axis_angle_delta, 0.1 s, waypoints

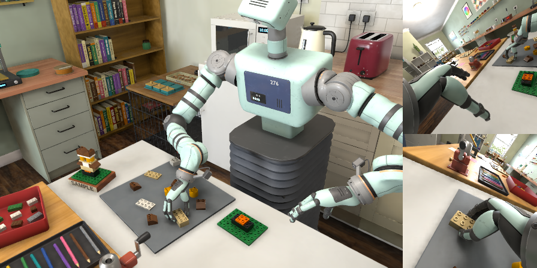R 548 -24 24, 10 31 -95, 95 -30 0, 28, tips 13 19 104, 17 59 105, 3 60 105. L 465 357 200, 10 -39 -91, -82 48 -30, 81, tips 13 10 103, 18 -89 104, 3 -90 105. Base. Camera 1036 581 739, -62 -62 -48, -69 72 -5

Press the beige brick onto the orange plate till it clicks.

right position: 0.0 0.1 0.5; rotation: 0.26 0.00 0.97 0.4; gripper: 1.3; thumb: 0.0 1.1 -0.2; index: 0.0 -0.7 -0.1; middle: 0.1 -0.5 -0.1
left position: 0.0 0.0 0.0; rotation: 0.04 0.99 0.12 0.4; thumb: 0.0 0.0 0.0; index: 0.0 0.0 0.0; middle: 0.0 0.0 0.0
base: 0.1 0.1 0.0
